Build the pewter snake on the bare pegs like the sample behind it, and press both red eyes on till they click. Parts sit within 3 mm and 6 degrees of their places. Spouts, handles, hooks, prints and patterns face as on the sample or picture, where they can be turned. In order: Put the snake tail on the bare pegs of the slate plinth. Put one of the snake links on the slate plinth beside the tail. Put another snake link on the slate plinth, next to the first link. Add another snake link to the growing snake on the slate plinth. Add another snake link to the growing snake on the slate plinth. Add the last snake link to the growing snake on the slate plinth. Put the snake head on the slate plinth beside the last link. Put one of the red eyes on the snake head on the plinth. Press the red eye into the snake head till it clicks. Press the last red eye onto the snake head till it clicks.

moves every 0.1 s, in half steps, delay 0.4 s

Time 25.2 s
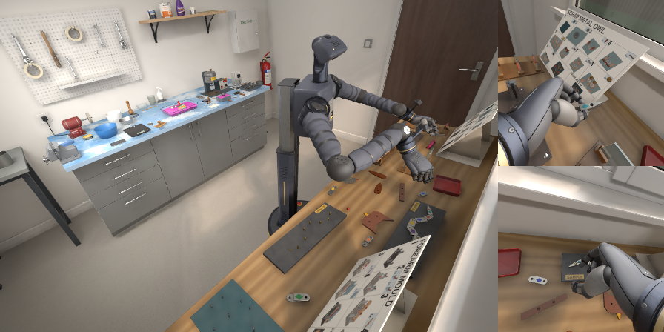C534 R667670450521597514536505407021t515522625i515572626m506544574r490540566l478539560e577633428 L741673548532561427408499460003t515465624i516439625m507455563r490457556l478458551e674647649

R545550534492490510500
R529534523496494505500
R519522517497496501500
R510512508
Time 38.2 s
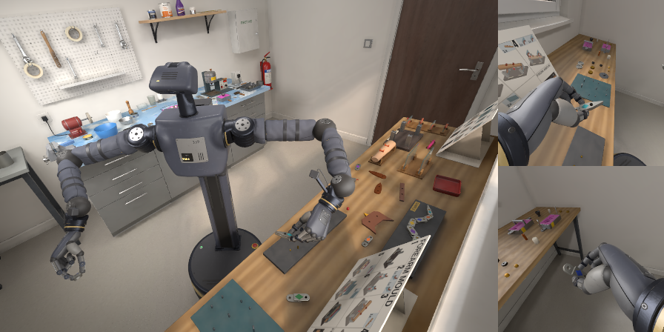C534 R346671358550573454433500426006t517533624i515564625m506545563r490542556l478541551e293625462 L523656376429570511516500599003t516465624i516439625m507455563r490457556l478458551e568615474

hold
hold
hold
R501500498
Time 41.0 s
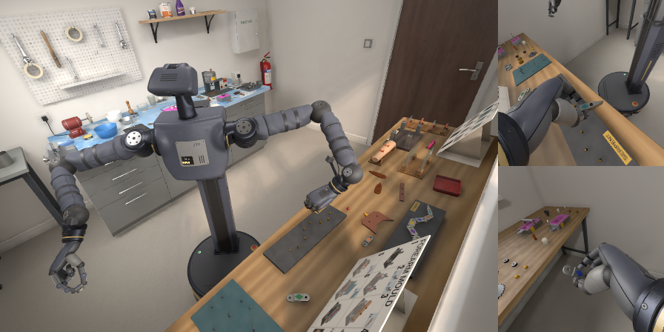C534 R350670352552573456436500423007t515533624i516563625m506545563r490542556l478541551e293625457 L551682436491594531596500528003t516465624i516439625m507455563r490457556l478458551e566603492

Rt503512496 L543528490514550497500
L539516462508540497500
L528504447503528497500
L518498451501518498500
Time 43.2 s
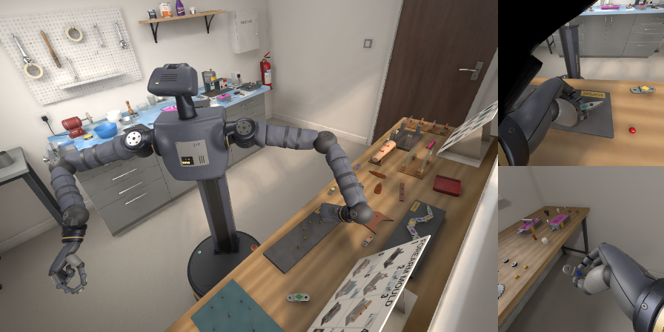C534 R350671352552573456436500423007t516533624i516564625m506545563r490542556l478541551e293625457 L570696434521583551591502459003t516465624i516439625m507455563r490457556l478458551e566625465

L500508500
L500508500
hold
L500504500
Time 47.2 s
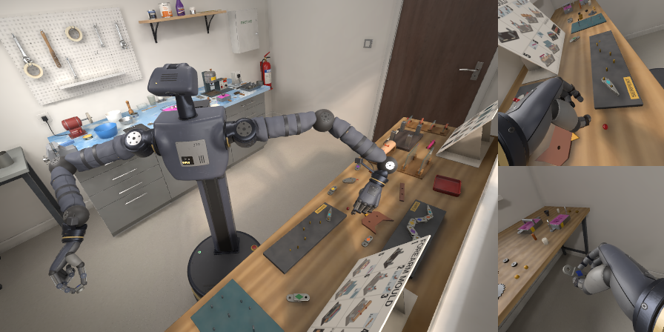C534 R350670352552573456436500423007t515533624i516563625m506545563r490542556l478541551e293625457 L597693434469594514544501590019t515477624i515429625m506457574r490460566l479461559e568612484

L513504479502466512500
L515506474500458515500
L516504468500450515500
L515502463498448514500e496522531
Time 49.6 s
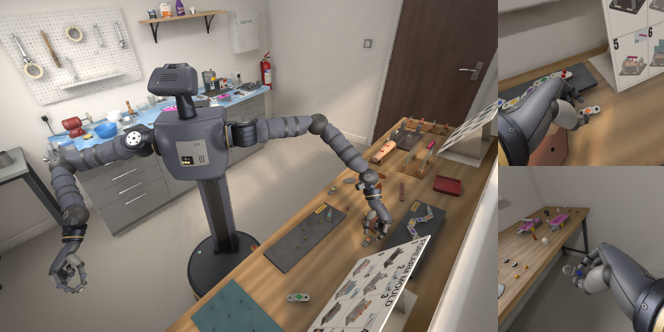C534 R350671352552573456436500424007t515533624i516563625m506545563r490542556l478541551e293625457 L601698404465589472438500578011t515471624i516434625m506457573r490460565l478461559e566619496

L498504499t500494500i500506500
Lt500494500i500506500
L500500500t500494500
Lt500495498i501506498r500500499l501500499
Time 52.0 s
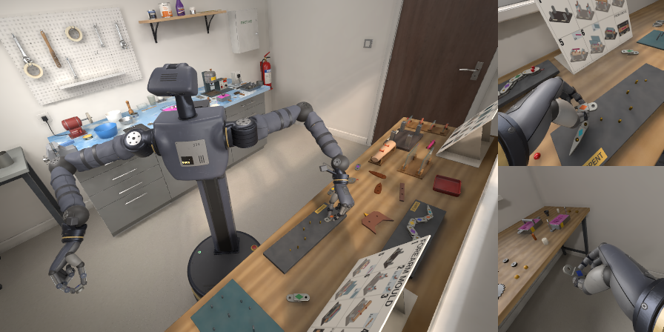C534 R350671352552573456436500423007t515533624i515563625m506545563r490542556l478541551e293625457 L567691427459590483463500593005t515467624i516439626m507455563r490457556l478459551e554614524

hold
hold
hold
hold
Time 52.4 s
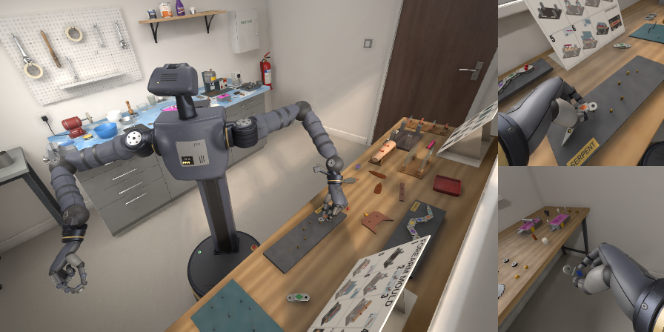C534 R350670352552573456436500423007t515533624i515563625m506545563r490542556l478541551e293625457 L564693429459590485466500594005t515467624i516439626m507455563r490457556l478459551e553614526

hold
L501502503500498500500
L504504506499496502500
L505506509501494503500
L504506506500494500500
L502506501
L500508500
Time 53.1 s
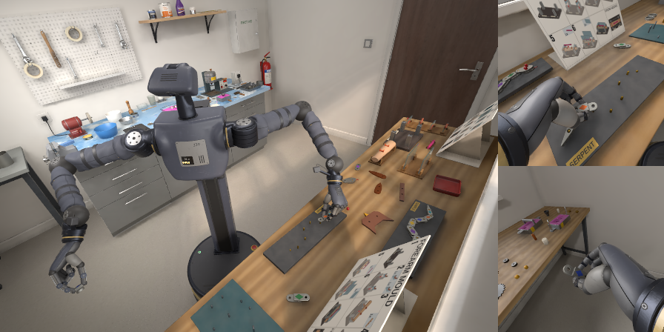C534 R350670352552573456436500423007t515533624i515563625m506545563r490542556l478541551e293625457 L564694429459590485465500594005t515467624i516439626m507455563r490457556l478459551e553614526

L500510500
L500510500
L500510500
L500510500
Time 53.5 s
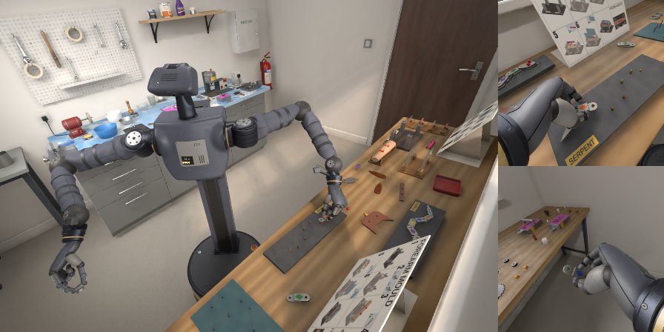C534 R350670352552573456436500423007t515533624i515563625m506545563r490542556l478541551e293625457 L565695430459590483462500592005t515467624i516439626m507455563r490457556l478459551e553615526

L500508500
L502506501
L502504501
hold
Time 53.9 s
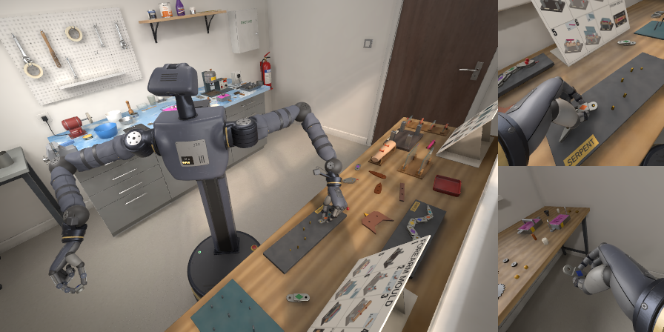C534 R350670352552573456436500423007t515533624i515563625m506545563r490542556l478541551e293625457 L565698430459590483462500592005t516467624i516439626m507455563r490457556l478459551e553616526

Lt502485495
hold
Rt500512496
Lt501488496i501511496
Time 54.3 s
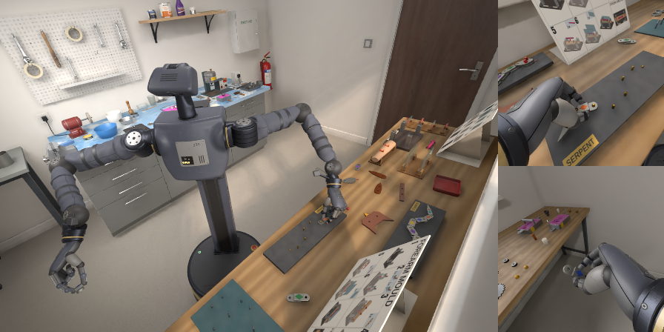C534 R350670352552573456436500423007t515533624i515563625m506545563r490542556l478541551e293625457 L565699430459590483462500592005t516467624i516439625m507455563r490457556l478459551e553617525

R498500506500494500500 Lt500496499i500504499
R494500510500486500500 L500500500t500501500i500499500
R489500515499476497500 L499498502t500502500i500498500
R487500521498468495500 Lt500503500i500497500
R487500521497468497500 L500494500t500504500i500496500
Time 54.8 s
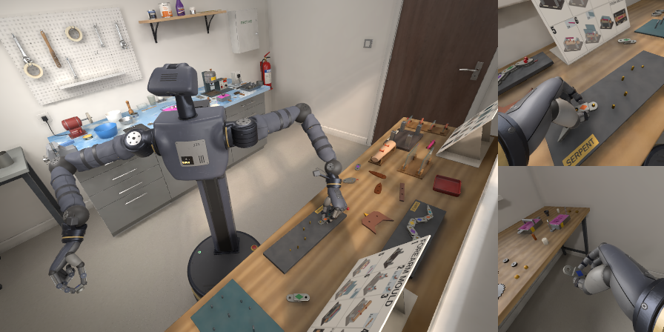C534 R350671353553573457437500422007t514533624i515564625m506545563r490542556l478541551e293624458 L565699430459590483462500592006t516468624i516439625m507455563r490457556l478459551e553617525

R489498515498470499500 L500488500t500505500i500495500m500500503r500502503l501502502
R492500514500470500500 L500486500t499503500m500502507r500502506l501502505
R490498513500470500500 L498482495498500504500i499498500m500502507r500502506l501502505
R490498513501470503500 L490472487496498509500i499500500m500501507r500500503l500501503
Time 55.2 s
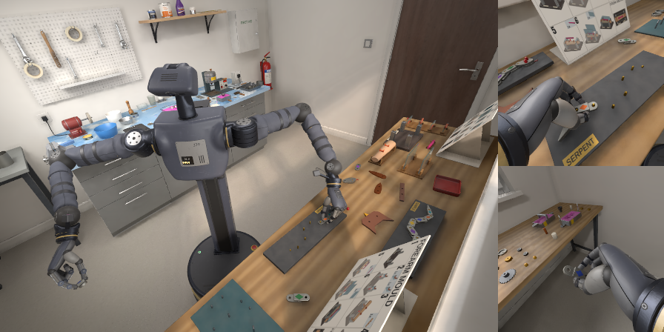C534 R348671357562571468455500411007t514533624i515564625m506545563r490542556l478541551e292619464 L565698430459590483462500592011t516471624i516435626m507454563r490457556l478459551e553616526

R493498512501472503500 L482466480494494515500m500500502r500500502l500500502
R495498511499478502500 L478470474491494522500m500500502r500500502l500500502
R499500508500486500500 L476476469489494526500m500500502r500501503
R500500504500492500500 L474480468487492527500r500500502l500500502
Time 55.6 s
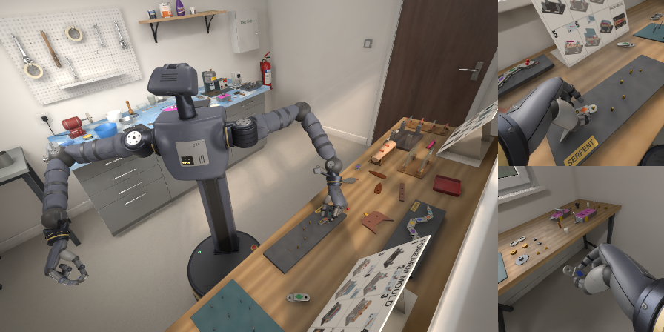C534 R346671361567572483476500403007t514533624i515564625m506545563r490542556l478541551e291618465 L564693429457588482461500592015t515474624i515432626m507457570r490460562l479461556e553615526

L470482464487490527500m500500502r500500502
Rt503512496 L460480455488490523500
L457480452491490518500l501500501
L462482456492492514500
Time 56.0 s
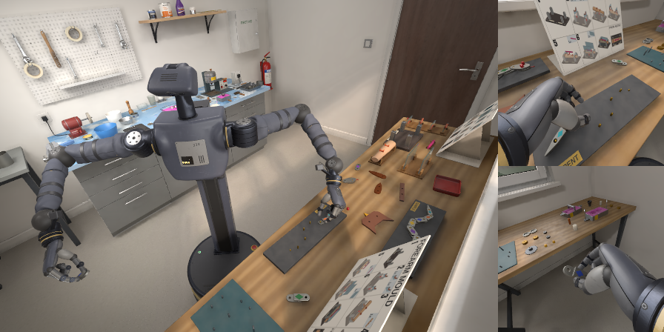C534 R345671362568573491487500401007t514533624i515564625m506545563r490542556l478541551e291618465 L558687422443577472456500590015t515474624i515432626m507457573r490460565l478461558e553620526

L471486466494494510500
L481490477496494509500
L488492486498496506500
L494496493
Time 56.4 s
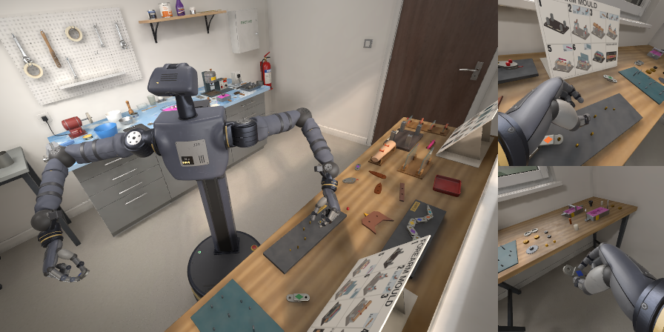C534 R345671362568573491487500401007t515533624i515564625m506545563r490542556l478541551e291618465 L549683411434566463450500587015t515474624i515432626m507457574r490460566l479461560e555622523

hold
R500498500
hold
L500500500499500502500
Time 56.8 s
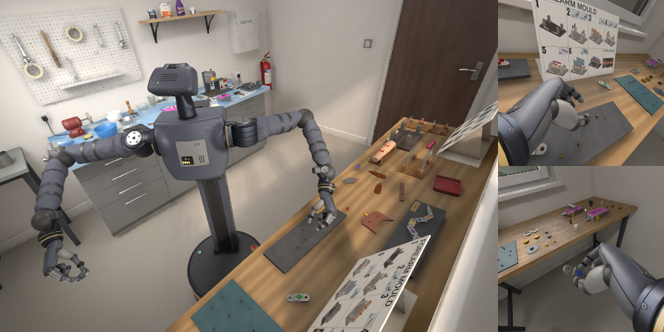C534 R345671363568573491487500401007t515533624i515564625m506545563r490542556l478541551e291618465 L546681408433562459448499585015t515474624i515432626m507457574r490460566l479461560e556622521

hold
hold
B498500498
B493500490
B484500478
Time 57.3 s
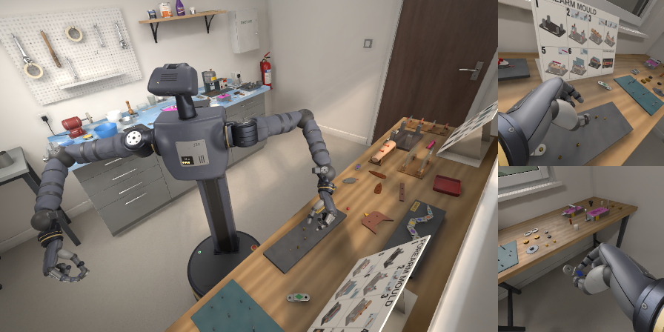C534 R345670363568573491487500401007t515533624i515564625m506545563r490542556l478541551e291618465 L546681408432561459448499585015t515474624i515432626m507457574r490460566l479461560e556623521

R498498506 B474501466
R496496509 L498496506 B466501456
B459502447
B453503439
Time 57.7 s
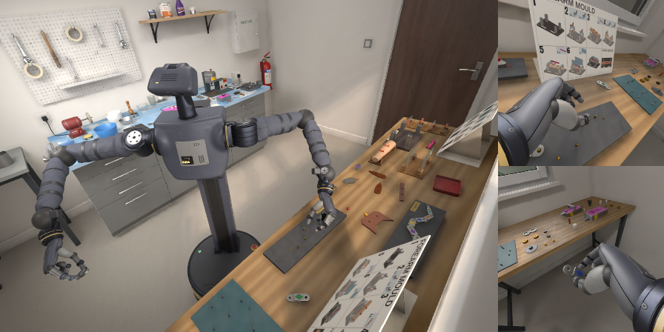C534 R341671368568573489484500401007t515533624i515564625m506545563r490542556l478541551e290618473 L543681407431561461450499587015t515474624i515432626m507457574r490460566l479461560e556623521

R501498503 L500500500 B449503432
B445504430
B443504426
B442504425
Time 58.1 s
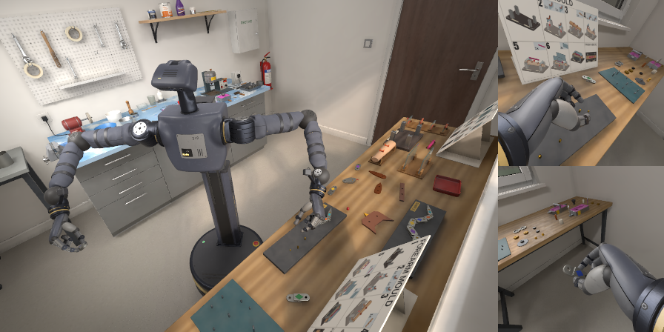C534 R322671402565573478469500405007t515533624i515564625m506545563r490542556l478541551e290618513 L528681407426561473465499594015t515474624i515432626m507457574r490460566l479461560e560623517

R501498503 B443504427
B445504430
B449503434
R502500496 B455503441
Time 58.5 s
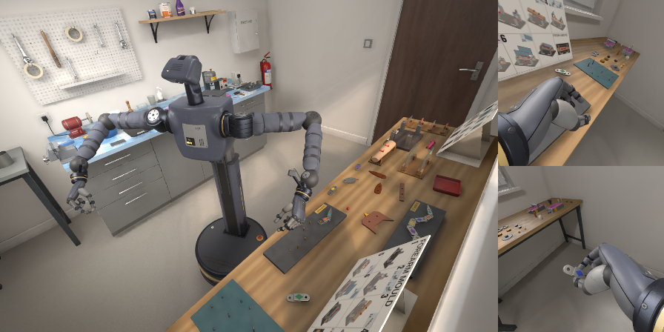C534 R306671454559572464448500415007t515533624i515564625m506545563r490542556l478541551e300618569 L508681412422561490487499599015t515474624i515432626m507457574r490460566l479461560e564623512

B461502449
B468502459
R500500494 L501502498 B476501470
B485501481
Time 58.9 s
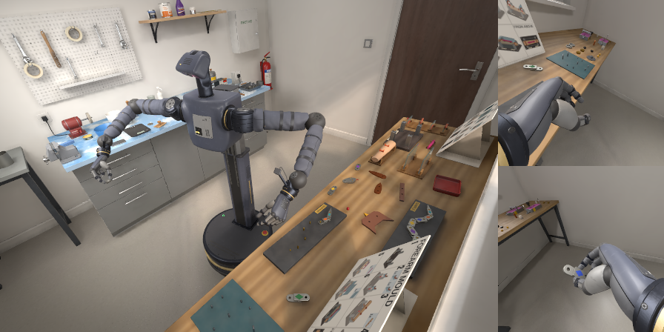C534 R302670504550572452431499427007t515533624i515564625m506545563r490542556l478541551e320618617 L491681421421561507508499600015t515474624i515432626m507457574r490460566l479461560e566623506

L502502496 B493501493
R499502493 B495501502
R498502495 B490501513
B482500525
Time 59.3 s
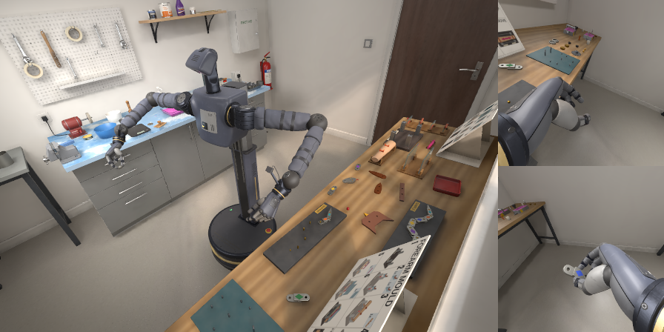C534 R305670527545572448424499435007t515533624i515564625m506545563r490542556l478541551e333618639 L484681426422561514518500598015t515474624i515432626m507457574r490460566l479461560e567623504

R505494504 L508498506 B473500538
L510498506 B465499549
R504496502 B459498559
B454498567
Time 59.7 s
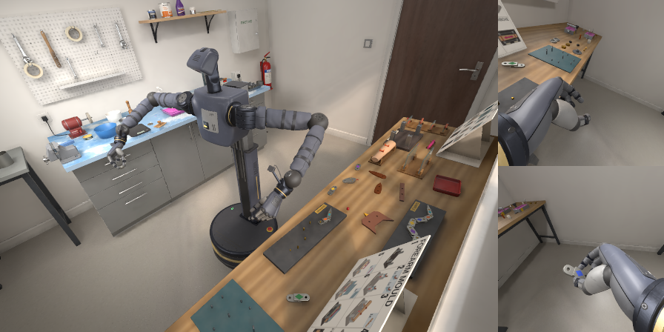C534 R308671524547572450427500432007t515533624i515564625m506545563r490542556l478541551e334618638 L491681430422562512515499599015t515474624i515432626m507457574r490460566l479461560e572623511

L501498503 B449497572
R501500503 B446496578
R503498503 B443495581
B442495580
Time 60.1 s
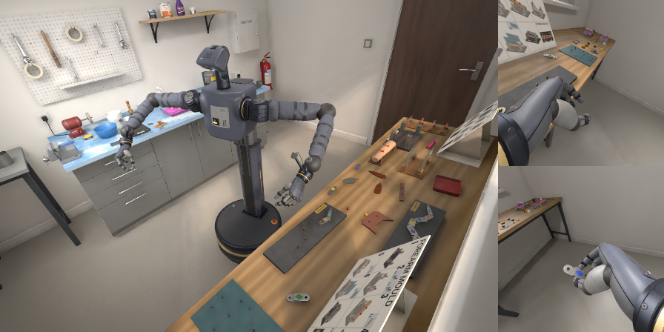C534 R328671516554573458438500421007t515533624i515564625m506545563r490542556l478541551e334618632 L524681452421561500499499600015t515474624i515432626m507457574r490460566l479461560e590623545

B442495579
B443495577
B445495573
B449496567
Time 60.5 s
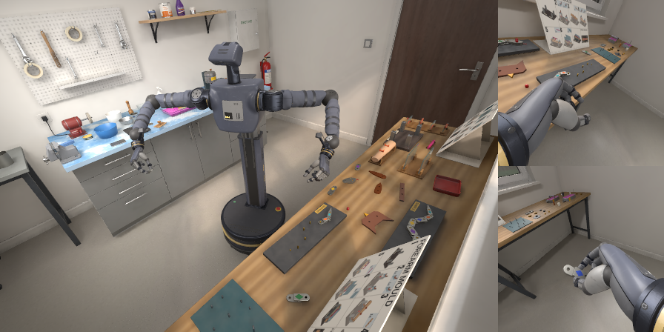C534 R359670508563573471459500409007t515533624i515564625m506545563r490542556l478541551e337618622 L564681492423561481475499597015t515474624i515432626m507457574r490460566l479461560e606623598

B454496560
L497500497 B460497552
R497502497 B466497543
B473498533
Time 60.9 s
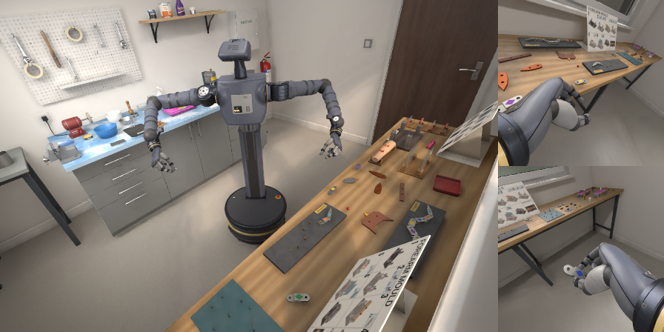C534 R389670508567573486481500402007t515533624i515564625m506545563r490542556l478541551e342618613 L593681540430561464454499589015t515474624i515432626m507457574r490460566l479461560e609623652

R498502499 L500500496 B481498523
B490499512
R497502497 L499502493 B498499505
Rt500512496 B505499508
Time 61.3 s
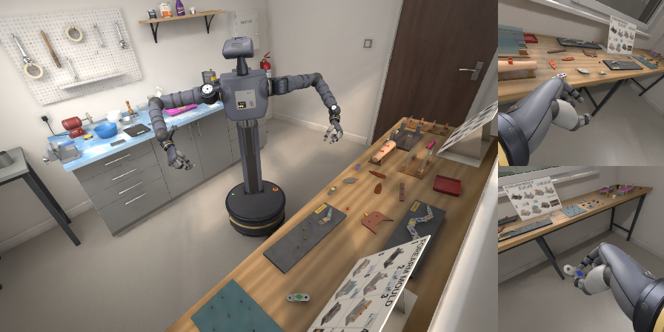C534 R408670511569573496495500400007t515533624i515564625m506545563r490542556l478541551e346618609 L604681572436561454441499581015t515474624i515432626m507457574r490460566l479461560e605623686

B513499520
L502500501 B520499533
R503500497 B526500545
R506500496 L503502499 B532501555
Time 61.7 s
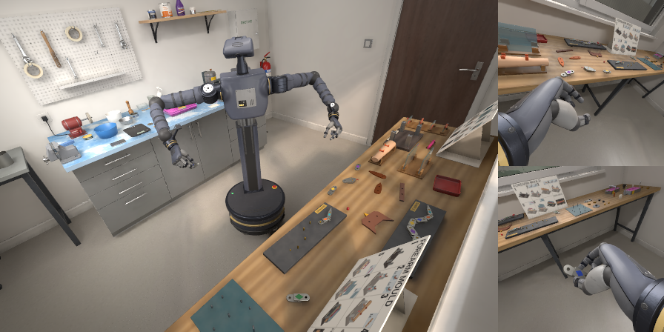C534 R410670512569573498497500400007t515533624i515564625m506545563r490542556l478541551e347618608 L605681576437561452440499580015t515474624i515432626m507457574r490460566l479461560e604623690

B537501562
L503502499 B542502568
B546503575
R503500499 L502502501 B550504580
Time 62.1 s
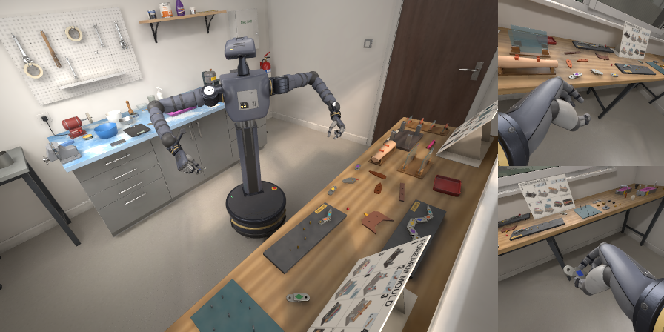C534 R428670494569572505508500400006t514533624i515564625m506545563r490542556l478541551e354618583 L615681580442561446431499573015t515474624i515432626m507457574r490460566l479461560e601623692

Rt503512496 B552504582
B553505583
B553505583
L501500503 B553505581
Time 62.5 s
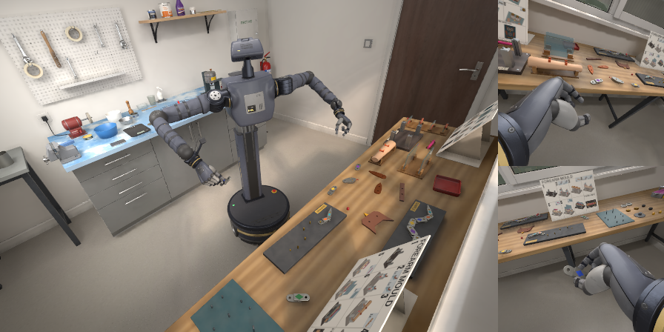C534 R465671467566572519528500404006t514533624i515564625m506545563r490542556l478541551e375618539 L631681589455561435418499557015t515474624i515432626m507457574r490460566l479461560e594623697

B552505577
B549505573
B545504566
B541504558
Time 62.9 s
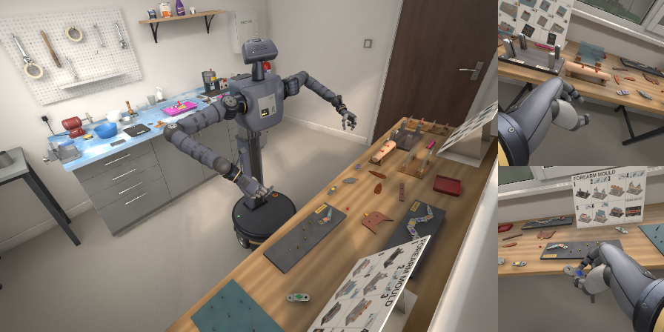C534 R517671445559572535551500414006t515533624i515564625m506545563r490542556l478541551e411618493 L647681605472561426406499535015t515474624i515432626m507457574r490460566l479461560e584623700

B537503550
B531503542
L500500500 B524502532
R496498500 L498498499 B517502523
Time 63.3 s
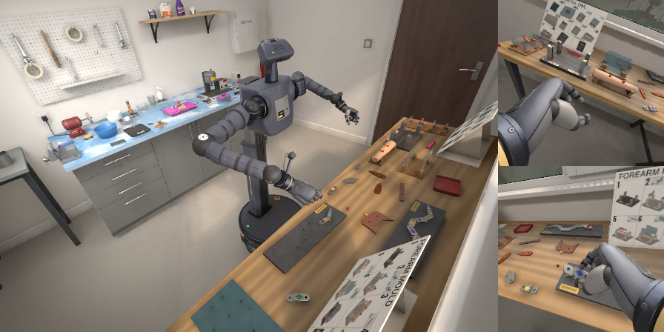C534 R564671438550573547568500427006t515533624i515564625m506545563r490542556l478541551e451618462 L658681621488561422401499514015t515474624i515432626m507457574r490460566l479461560e576623701

B510502513
R493496501 L496498500 B504502506
hold
hold
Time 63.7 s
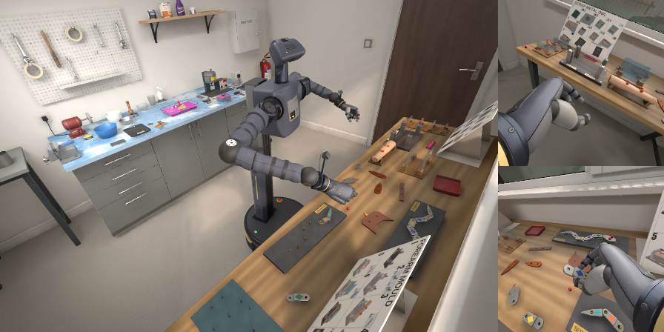C534 R590671437545573552576500435006t515533624i515564625m506545563r490542556l478541551e474618449 L663681630497561421400499503015t515474624i515432626m507457574r490460566l479461560e572623701

R500500500
hold
hold
L500500500
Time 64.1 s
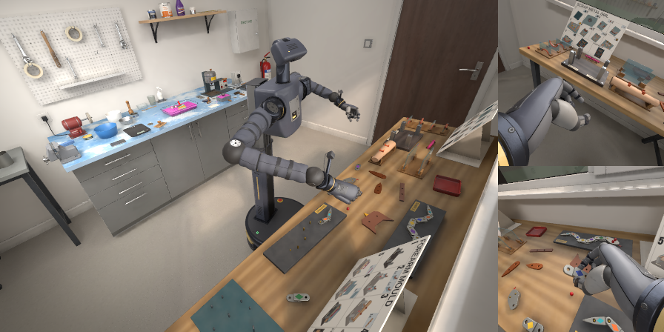C534 R591670437545573552576500435006t515533624i515564625m506545563r490542556l478541551e475618448 L662681630497561421400499503015t515474624i515432626m507457574r490460566l479461560e573623701

hold
hold
R486498507499498502500 B500500500
R472498516497496503500
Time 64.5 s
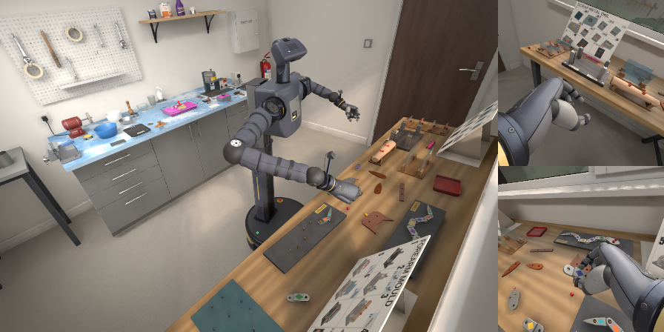C534 R591671438545573552576500435006t515533624i515564625m506545563r490542556l478541551e476618448 L662681631498561421400499502015t515474624i515432626m507457574r490460566l479461560e572623701

R450498527492490503500
R433498535488482508500
R419500538481474514500
R414502540474464515500
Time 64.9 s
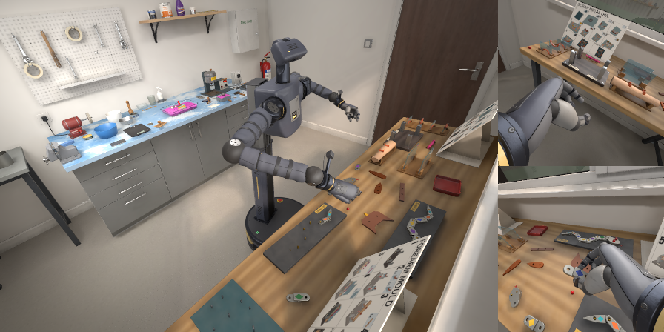C534 R588671439543574552577500437006t515533623i515564625m506545563r490542556l478541551e474616449 L663681631498561421400499502015t515474624i515432626m507457574r490460566l479461560e572623701

R423504533470458516500
R437506526468456515500
R447508517469456511500
R454510511471454507500
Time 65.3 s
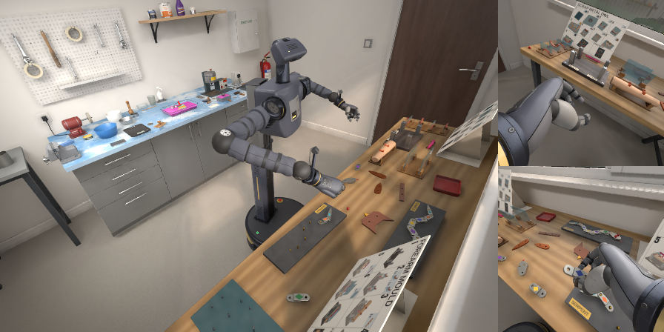C534 R571671447526584547588499453006t515533623i515564625m506545563r490542556l478541551e464606456 L662681631498561421400499502015t515474624i515432626m507457574r490460566l479461560e572623701

R460510507474452505500
R466512503478450502500
R470514499481448499500
R476514496484446498500
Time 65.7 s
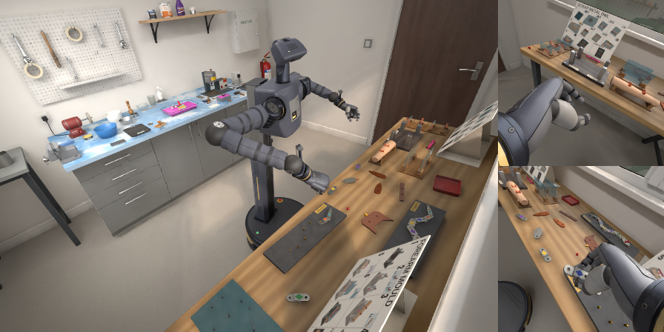C534 R557673451505595531599499485006t515533623i515564625m506545563r490542556l478541551e459602460 L663681631498561421400499502015t515474624i515432626m507457574r490460566l479461560e572623701

R480514492488446497500
R483516489493446497500
R486516486494444498500
R490516483494444498500
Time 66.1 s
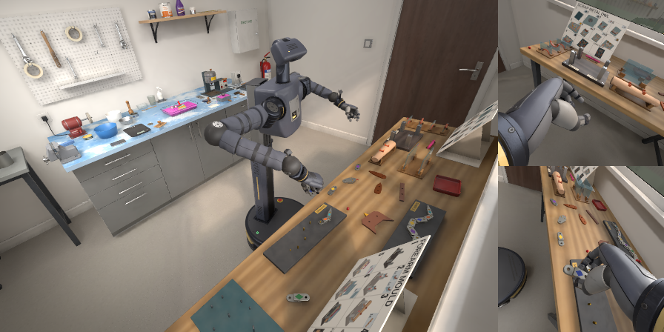C534 R550676450497599516597499524006t515533624i515564625m506545563r490542556l478541551e459603460 L662681631498561421400499502015t515474624i515432626m507457574r490460566l479461560e572623701

R493518480494446498500
R498518478497446497500
R503520473497444497500
R507522468497444497500
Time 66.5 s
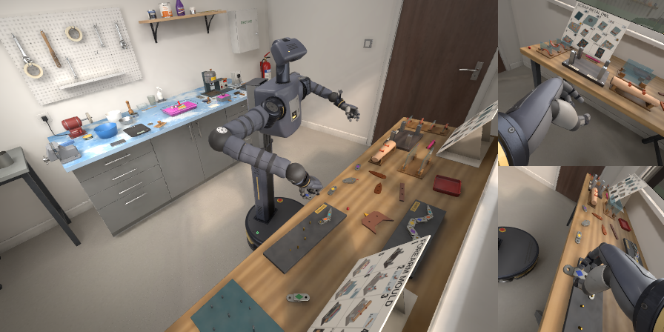C534 R547680447494599509578500562006t515533624i515564625m506545563r490542556l478541551e465609455 L662681631498561421400499502015t515474624i515432626m507457574r490460566l479461560e572623701

R513524462496446494500
R518524457496448494500
R519522458498454495500
R522520463498464495500t500512497
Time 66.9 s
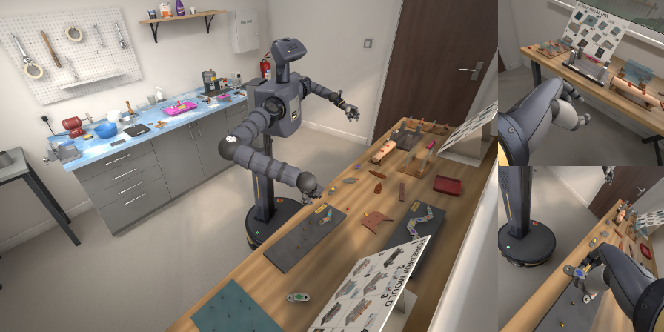C534 R547685441494600504546499589006t515533624i515564625m506545563r490542556l478541551e475617449 L662681631498561421400499502015t515474624i515432626m507457574r490460566l479461560e572623701

R519514471498476495500e544516488
R514510478497484497500e532506491
R510506487498492499500
R504502495500496500500
